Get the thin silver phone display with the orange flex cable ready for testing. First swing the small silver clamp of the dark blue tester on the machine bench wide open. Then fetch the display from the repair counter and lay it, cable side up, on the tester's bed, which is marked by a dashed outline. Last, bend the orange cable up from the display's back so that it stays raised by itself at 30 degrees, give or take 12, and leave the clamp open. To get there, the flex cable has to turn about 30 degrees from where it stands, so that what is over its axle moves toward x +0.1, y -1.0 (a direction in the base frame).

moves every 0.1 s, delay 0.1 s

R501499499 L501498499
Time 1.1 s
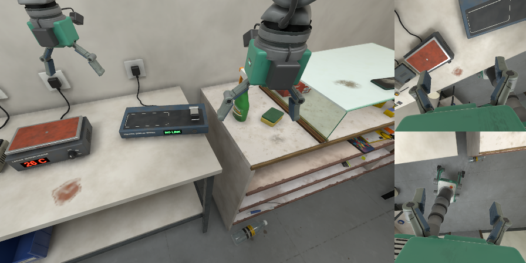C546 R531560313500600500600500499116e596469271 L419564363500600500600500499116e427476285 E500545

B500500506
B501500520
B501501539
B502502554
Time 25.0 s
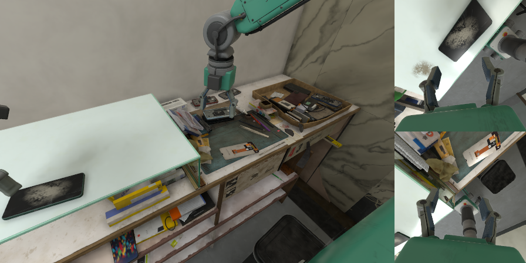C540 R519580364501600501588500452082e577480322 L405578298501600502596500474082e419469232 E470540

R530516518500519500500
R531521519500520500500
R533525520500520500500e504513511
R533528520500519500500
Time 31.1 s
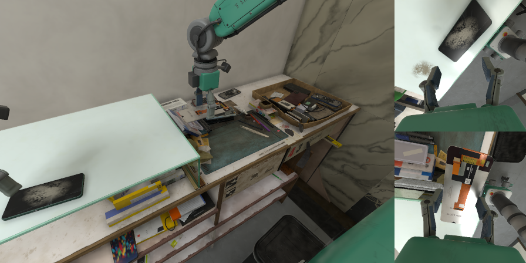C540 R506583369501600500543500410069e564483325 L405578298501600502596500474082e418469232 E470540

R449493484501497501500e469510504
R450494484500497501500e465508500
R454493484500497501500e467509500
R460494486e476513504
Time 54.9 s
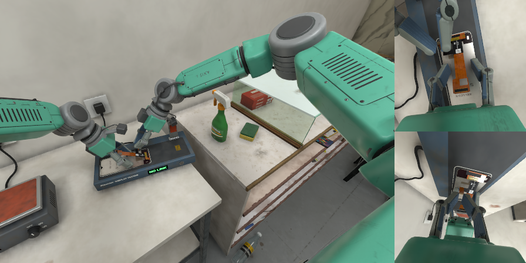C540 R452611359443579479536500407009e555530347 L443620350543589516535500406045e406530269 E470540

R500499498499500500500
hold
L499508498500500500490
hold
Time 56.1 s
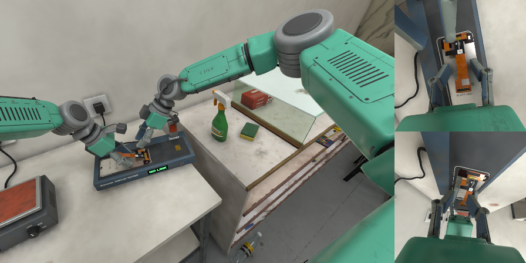C541 R454607359443579478536499407028e558529347 L443619350543589516535500406044e406528268 E470540

R515467487500500500540 L488474493
R514465479500500500540 L481476490500500500540
R511466476500500500540e513473493 L477475490500500500540
R509472478500500500540e510477493 L474472489500500500528
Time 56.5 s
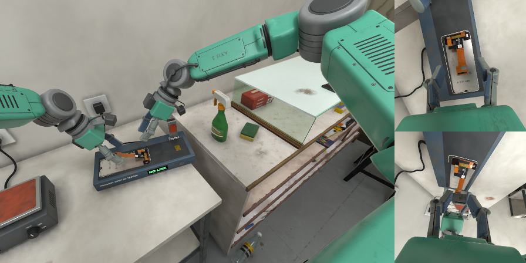C541 R460595354442579478535500406044e566520345 L438609348543589517536500407079e402521265 E470540

R506480484500500499539e506486495 L471468487
R503489491 L471467487
R501495496 L474470489
L480476491
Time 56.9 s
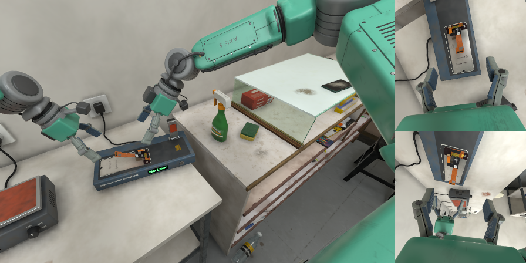C541 R463588349443579478535500406095e570512343 L426597343543589517536501407095e395513258 E470540

L486483493
L493490495
L497495498
hold
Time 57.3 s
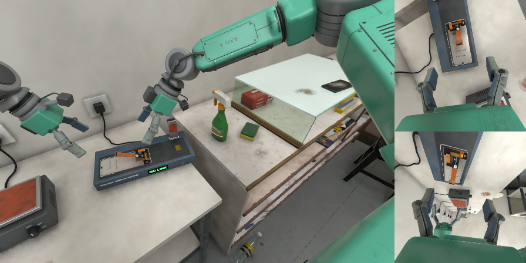C540 R463588349443579478535499406095e570512343 L421591341543589517536500407095e392509254 E470540

hold
L500499498
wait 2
R500498498 L499499498
L498499498
R500498498
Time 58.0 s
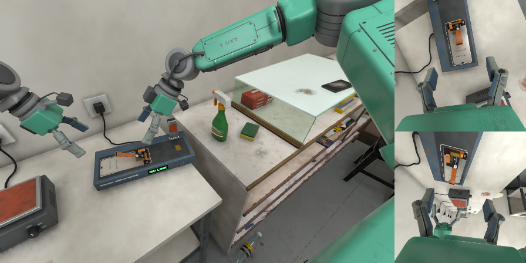C541 R463588349443579478535499406095e570512343 L421591341543589516535500407095e392509254 E470540

hold
hold
hold
hold
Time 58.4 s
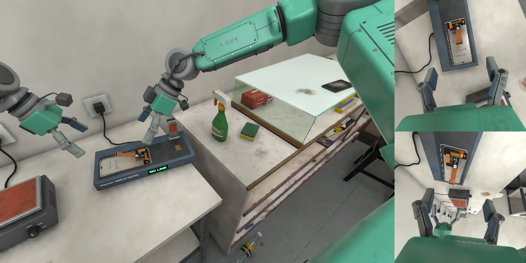C541 R463588349443579478535499406095e570512343 L421591341543589516535500407095e392509254 E470540

L500498498
hold
hold
hold
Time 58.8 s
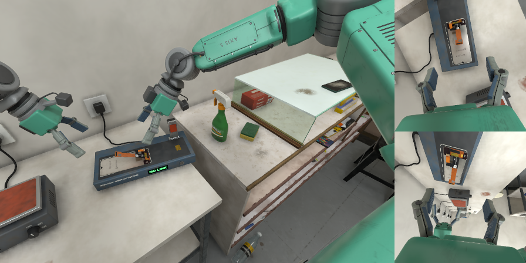C541 R463588349443579478535499406095e570512343 L421591341543589516535500407095e392509254 E470540

done
